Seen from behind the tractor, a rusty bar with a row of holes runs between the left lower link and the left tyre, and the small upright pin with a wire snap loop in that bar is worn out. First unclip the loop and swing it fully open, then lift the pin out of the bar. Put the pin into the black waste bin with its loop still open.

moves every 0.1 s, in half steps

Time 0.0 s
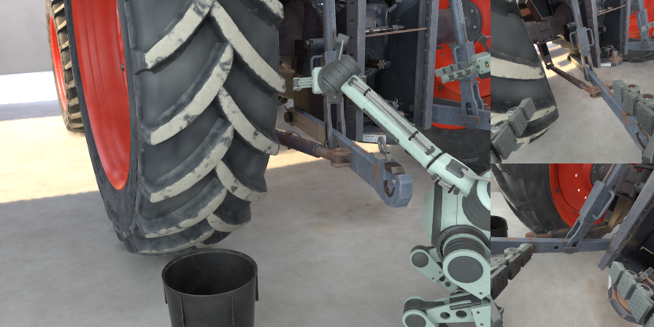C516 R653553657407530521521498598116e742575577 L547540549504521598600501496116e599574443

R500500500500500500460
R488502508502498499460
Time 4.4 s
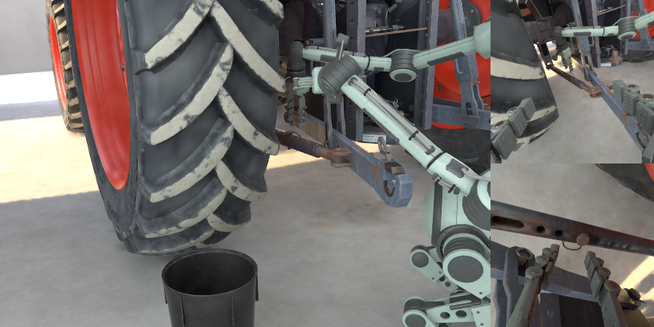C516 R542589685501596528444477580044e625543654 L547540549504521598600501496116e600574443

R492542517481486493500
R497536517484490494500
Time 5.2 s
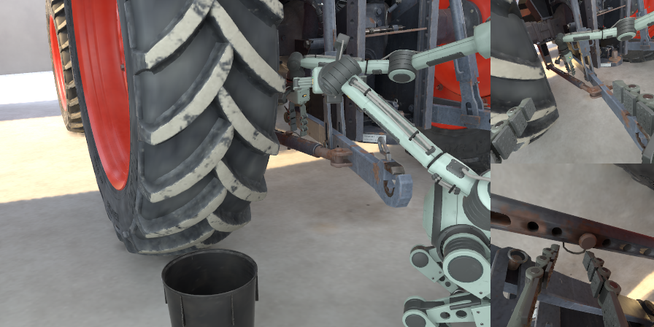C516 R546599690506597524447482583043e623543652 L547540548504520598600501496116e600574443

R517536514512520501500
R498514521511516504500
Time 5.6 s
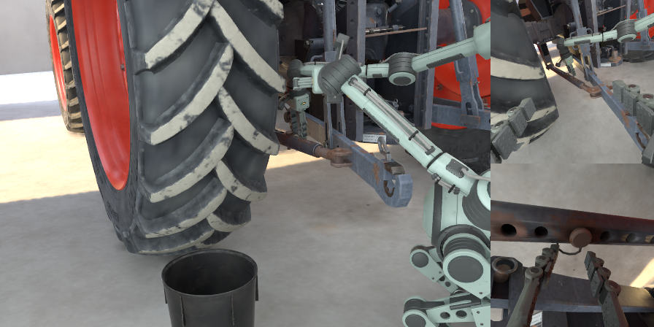C516 R545603695507595531458475587044e623545651 L547540549504521598600501496116e599574443

R474510534503510503500
R481506522
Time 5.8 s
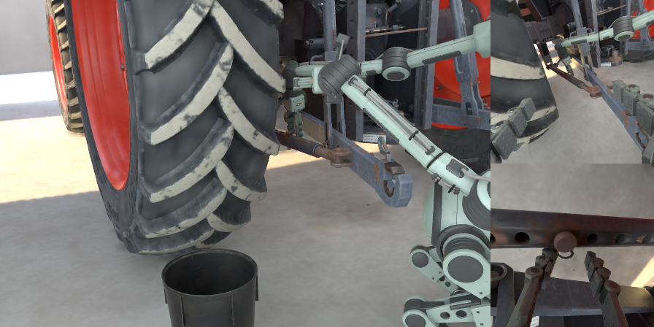C516 R542604698508595531461475589044e617541647 L547540549504521598600501496116e599574443

R495502509
hold
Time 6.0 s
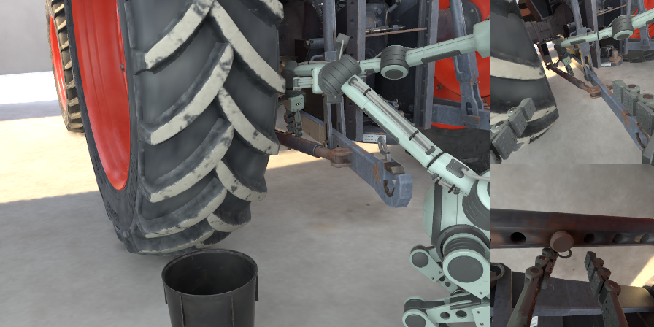C516 R542604698508595531461474589044e615539645 L547540549504521598600501496116e599574443

hold
R498502501502504504460
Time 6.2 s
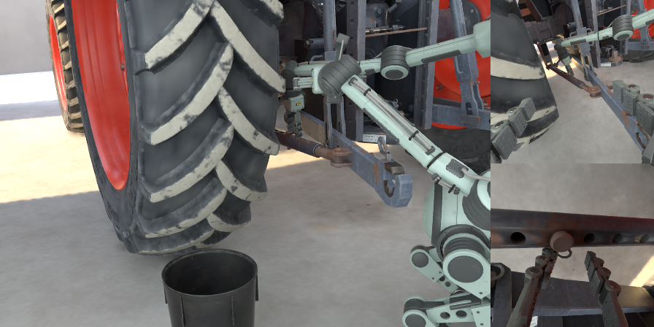C516 R542604698508595531462474589044e615540646 L547540548504521598600501496116e599574443

R498502501502508504460
R498504501501512506460
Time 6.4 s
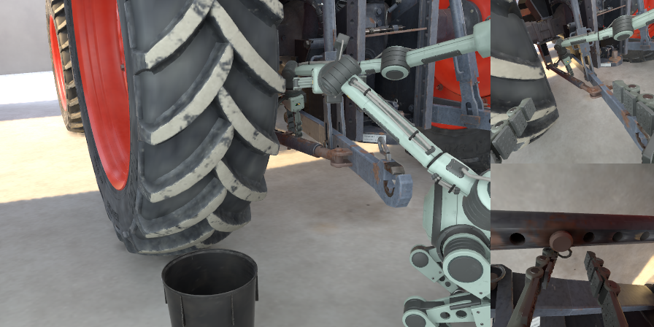C516 R542604698508595531465474590040e616540646 L547540548504520598600501496116e600574443

R496504502502516508460
R495502503503516507464
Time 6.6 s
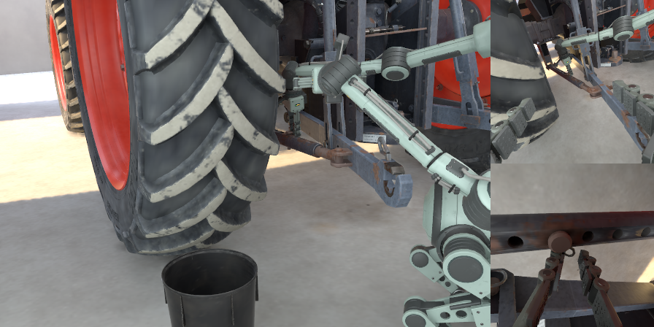C516 R542604698507595531471473592015e616540646 L547540549504521598600501496116e600574443

R496498500503512505500
R496498502
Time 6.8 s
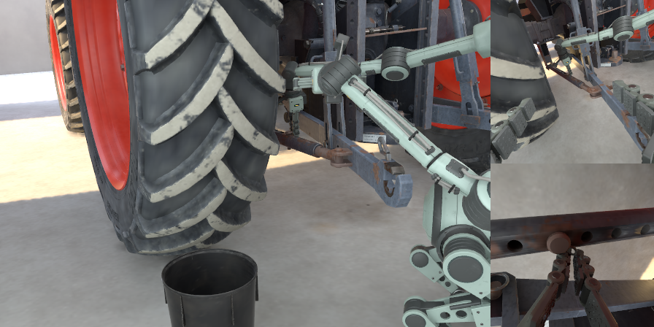C516 R542604698507595531475472593005e616541646 L547540549504521598600501496116e600574443

hold
hold
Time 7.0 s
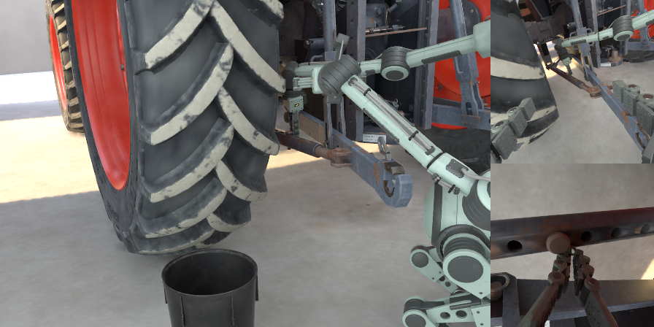C516 R542604698507595530475472593004e616540646 L547540549504521598600501496116e599574443

hold
hold
R500492500505506502500
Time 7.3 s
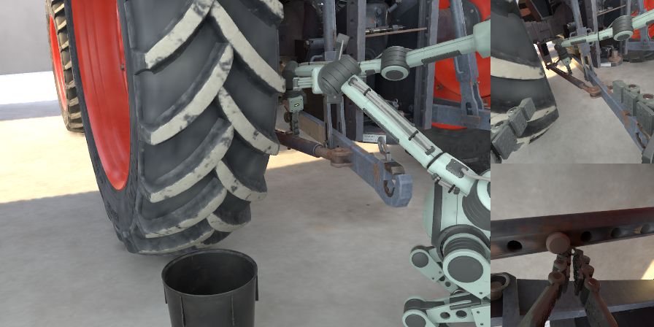C516 R542604698507595530475472593004e615540646 L547540549504521598600501496116e599574443

R502484499509508505500
R504476498510498502500
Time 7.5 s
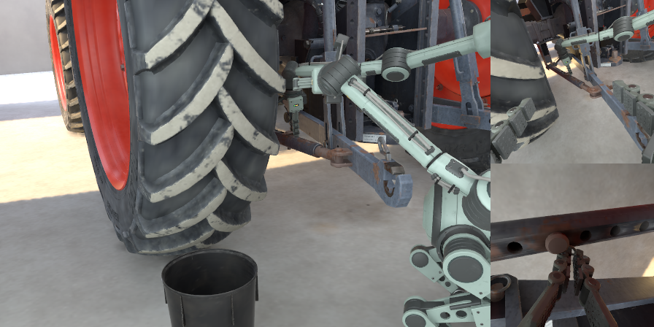C516 R542604698507594532478470593004e617542647 L547540549504521598600501496116e599574443

R505474497508488498500
R508472494509486496500
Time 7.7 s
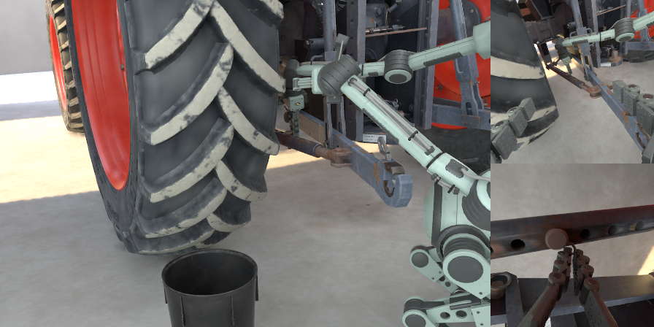C516 R542602698505594535475468591004e620543649 L547540549504521598600501496116e599574443

R507468492511486495500e523504522
R505468487512488497500
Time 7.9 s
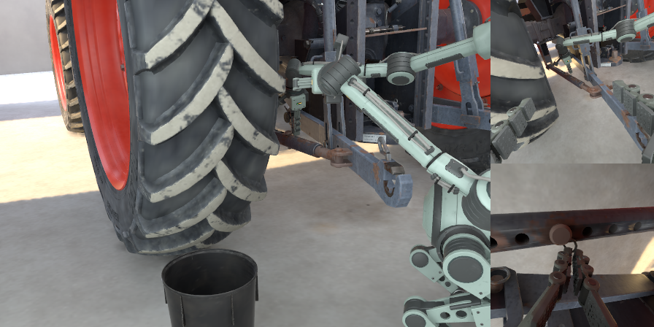C516 R543601697506592538470465589003e622545651 L547540549504521598600501496116e599574443

R501462482511490499500
R495462476509492500500
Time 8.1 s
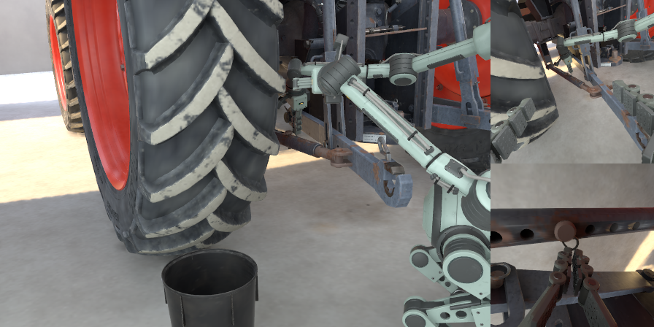C516 R544598696505590543466461586000e624545653 L547540549504521598600501496116e599574443

R495470474507494501500
R498492481508498498500
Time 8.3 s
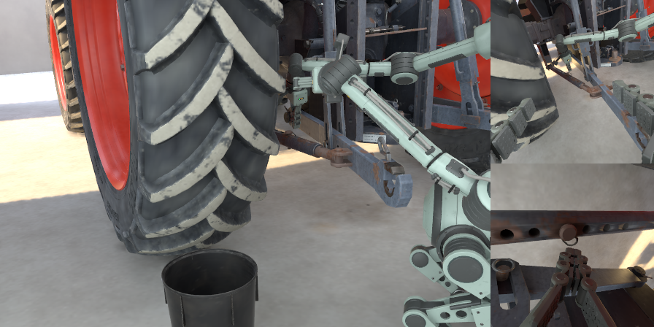C516 R543594693503589545464459584000e625546653 L547540549504521598600501496116e599574443

R497492484506498499500
R498496490
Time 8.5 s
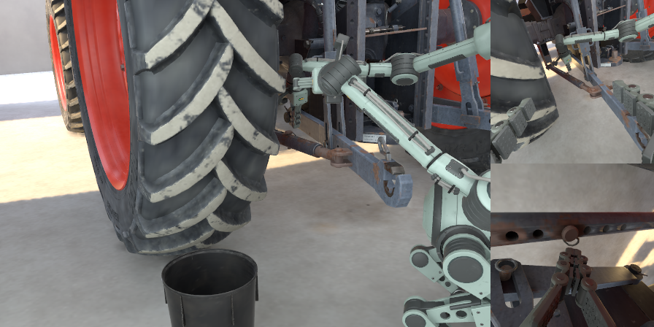C516 R542593691503588548464456582000e625546653 L547540549504520598600501496116e599574443

hold
R500500500500500500522
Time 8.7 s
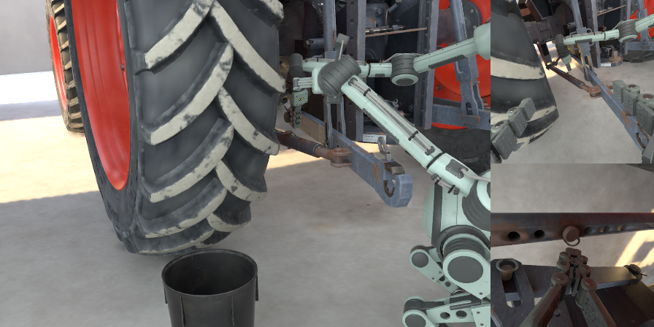C516 R542593691503588548464456582000e625546653 L547540549504521598600501496116e599574443

R503504505495506503500
R507514515485514505500
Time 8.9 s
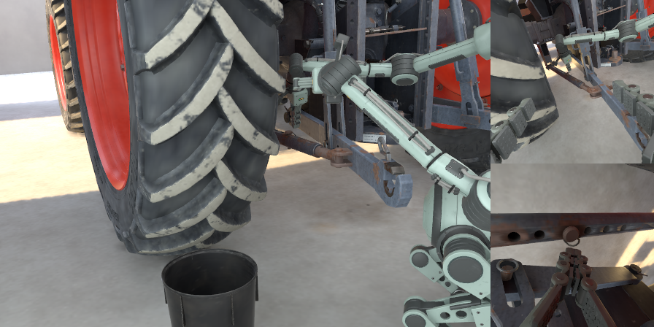C516 R542593691503588547465457583000e625546653 L547540549504520598600501496116e599574443

R509520520479518507500
R509522520479520507500
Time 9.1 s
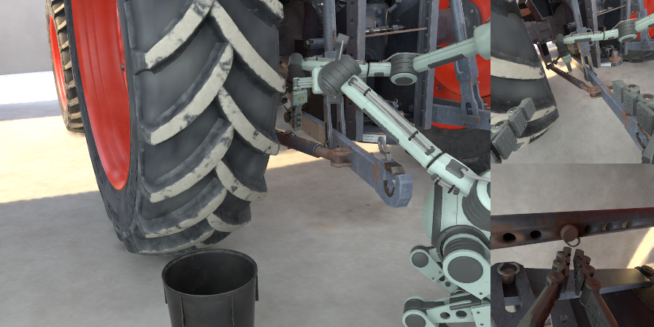C516 R543596693503592539472463589012e625545653 L547540549504521598600501496116e599574443

R505528520482522508500
R501536517485522507500
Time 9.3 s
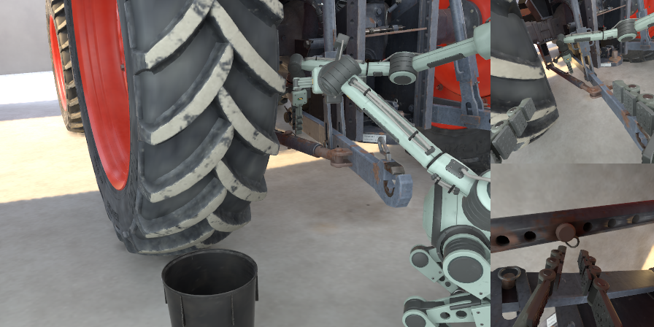C516 R544599696504595532481469593022e623545652 L547540548504521598600501496116e599574443

R500534513491518504500
R499526507495512504500
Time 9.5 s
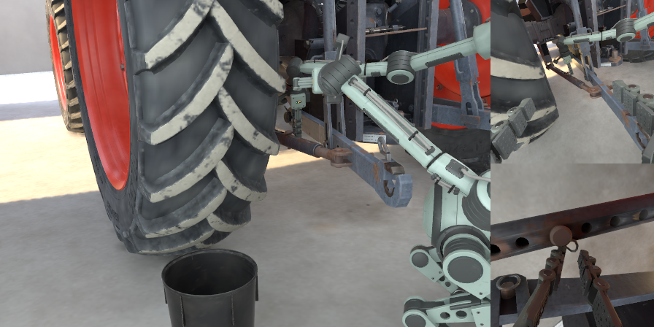C516 R544603697505596527488473596022e621544650 L547540549504521598600501496116e599574443

R500514504499508503500
hold
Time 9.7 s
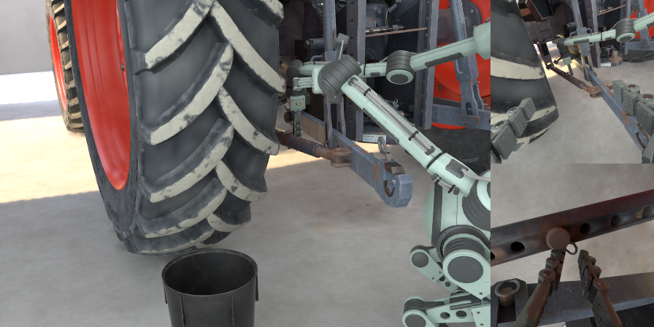C516 R544605698504596526492474596022e621544650 L547540549504521598600501496116e599574443

R498502501500500500500
hold
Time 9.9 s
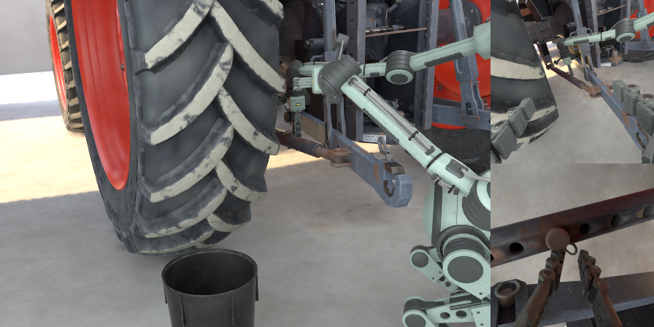C516 R544605698504596526492474596022e620544650 L547540549504521598600501496116e599574443

hold
R492498502501508502478
